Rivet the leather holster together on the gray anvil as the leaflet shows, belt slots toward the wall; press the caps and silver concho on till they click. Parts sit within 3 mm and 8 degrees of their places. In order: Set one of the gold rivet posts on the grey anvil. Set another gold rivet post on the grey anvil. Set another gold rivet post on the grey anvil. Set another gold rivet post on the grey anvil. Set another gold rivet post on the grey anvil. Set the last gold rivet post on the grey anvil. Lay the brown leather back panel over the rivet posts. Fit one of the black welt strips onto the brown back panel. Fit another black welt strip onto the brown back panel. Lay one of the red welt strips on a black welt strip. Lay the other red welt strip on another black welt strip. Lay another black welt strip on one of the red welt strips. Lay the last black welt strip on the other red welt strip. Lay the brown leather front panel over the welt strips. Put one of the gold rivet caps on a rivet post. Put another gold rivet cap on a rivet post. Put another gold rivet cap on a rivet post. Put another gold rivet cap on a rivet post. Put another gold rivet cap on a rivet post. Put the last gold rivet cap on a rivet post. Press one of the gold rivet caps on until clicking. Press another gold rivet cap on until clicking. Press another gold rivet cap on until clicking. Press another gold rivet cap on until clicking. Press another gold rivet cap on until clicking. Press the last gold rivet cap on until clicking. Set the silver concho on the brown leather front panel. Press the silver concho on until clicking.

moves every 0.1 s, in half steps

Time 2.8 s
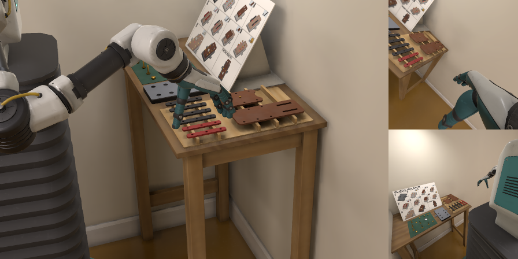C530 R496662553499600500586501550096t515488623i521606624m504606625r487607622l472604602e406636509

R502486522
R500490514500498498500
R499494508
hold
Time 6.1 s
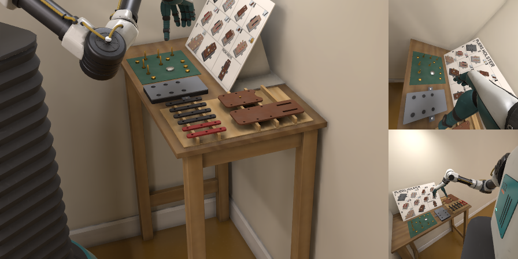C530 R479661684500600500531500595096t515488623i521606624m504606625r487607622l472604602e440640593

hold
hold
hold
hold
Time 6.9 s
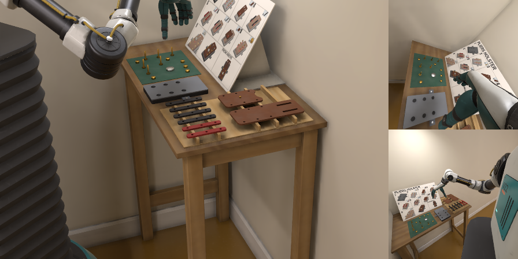C530 R478661686500600500530500595096t515488623i521606624m504605625r487607622l472604602e440640594

R500498500i496500500m501450480r500456492l502471507
Ri495500500m502446456r502439465l506443491
Rm502468457r503454448l507443463
Rm501489475l504469455
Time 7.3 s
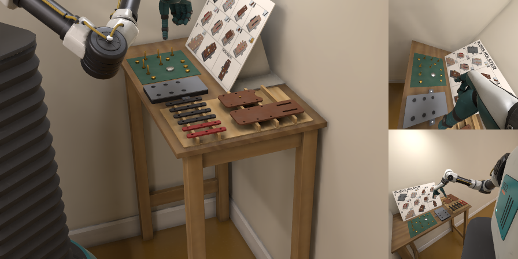C530 R479661686500600500530500595072t515488623i515605624m506546585r489542588l478545592e440640594

Rr501497482l500494469
Rm500499495l500500490
Rm500500496r500501496l501501496
hold
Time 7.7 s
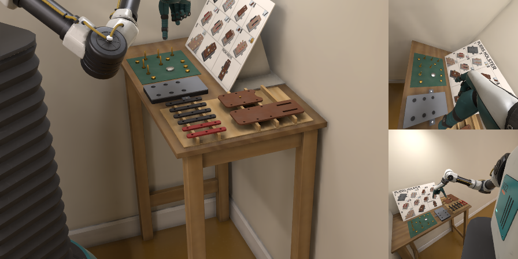C530 R479661686500600500530500595072t515488623i515605624m506544575r490540569l479538562e440640594

Rr500500498l500500498
Rr500500499l500500499
hold
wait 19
R494504509500498500500t500510502i500484502
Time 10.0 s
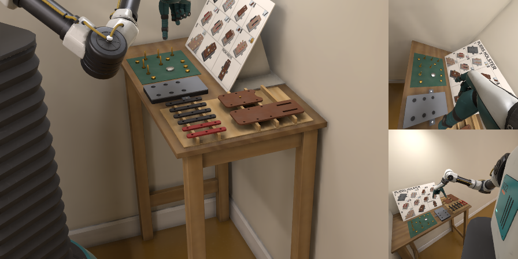C530 R479661686500600500530500595071t515488623i515605624m506544574r490540566l479539559e440640594

R489512516t500512502i500483502
R481522528500494500500t500513501i500486501
R474532539500492500500t500510500i500489500
R465546553500488500500t500509500i500490500
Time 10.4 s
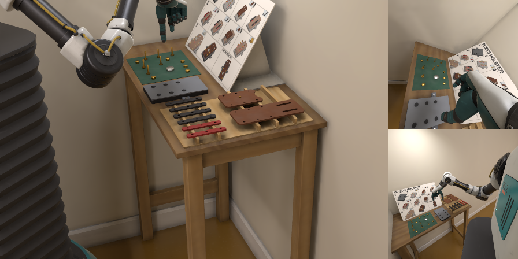C530 R475667691500600500526500597044t515504625i515584626m506544574r490540566l479539559e436650603

R458556562500486500500t500509500i500490500
R453562567500486498500t500509500i500488500
R453562567500486498500t500508500i500488500
R453562565500486498500t500509500i500486500
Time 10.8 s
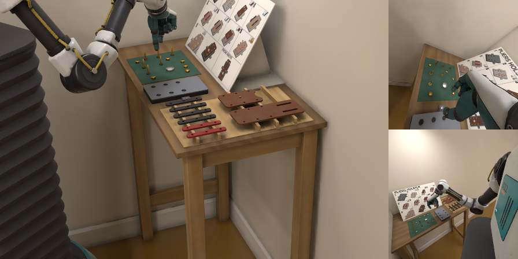C530 R467679705500600500516500599027t515515625i515569626m506544574r490540566l479539559e421666624

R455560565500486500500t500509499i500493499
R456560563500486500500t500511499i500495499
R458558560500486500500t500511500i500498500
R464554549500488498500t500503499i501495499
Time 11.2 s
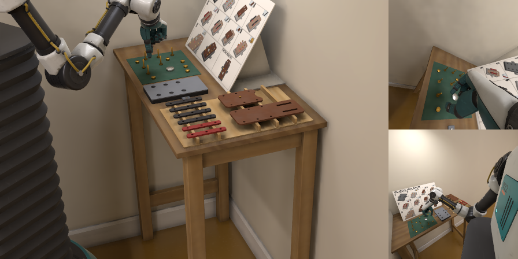C530 R459692717500600500507500600011t515528624i515563625m506544574r490540566l479539559e408671640

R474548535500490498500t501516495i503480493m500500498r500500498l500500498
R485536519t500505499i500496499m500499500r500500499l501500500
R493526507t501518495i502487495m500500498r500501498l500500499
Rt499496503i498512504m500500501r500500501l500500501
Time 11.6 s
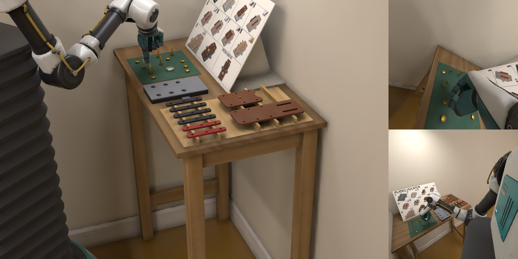C530 R456699721500600500503500600000t516539622i517550622m506544573r490540565l479539559e403672645

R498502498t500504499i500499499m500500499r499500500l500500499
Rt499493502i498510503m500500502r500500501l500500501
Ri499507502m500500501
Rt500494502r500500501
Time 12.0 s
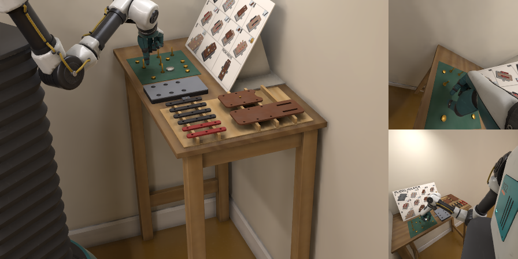C530 R456700720500600500503500600004t515533624i516560625m506544574r490540566l479539559e402672644

R500494500
R504488501
R515486503
R532488507
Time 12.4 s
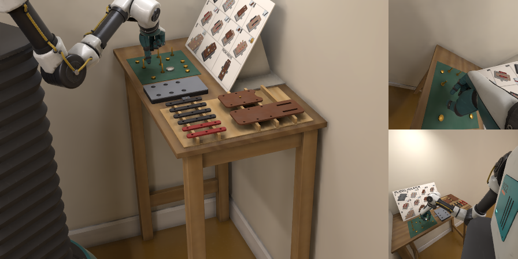C530 R458698721500600500503500600006t515532624i516561625m506544574r490540566l478539560e404672645

R542492507
R546496508
R538502506
R523508504
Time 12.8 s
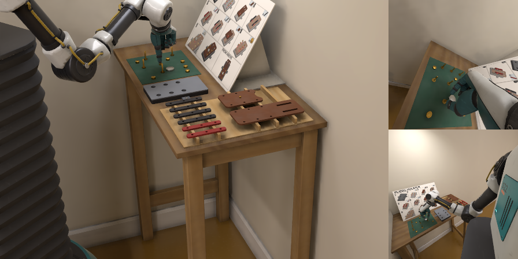C530 R467699722500600500503500600006t515532624i516561625m506544574r490540566l478539560e411668646

R511506502
hold
R498498500
hold
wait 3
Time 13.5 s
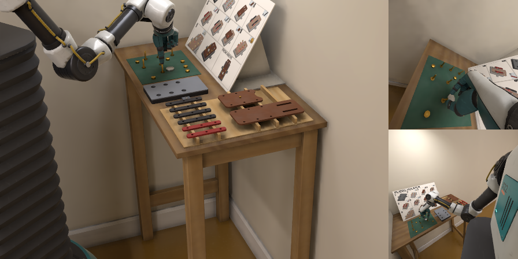C530 R468700722500600500503500600006t515532624i516561625m506544574r490540566l478539560e412668647

R496496499
hold
R496496499
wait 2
R498510498
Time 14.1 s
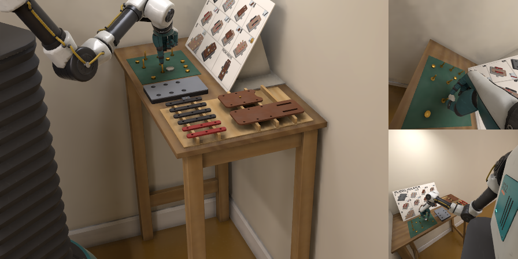C530 R468700722500600500503500600006t515532624i516561625m506544574r490540566l478539560e412668646

R496522499
R495526497
R498518498
R498508498
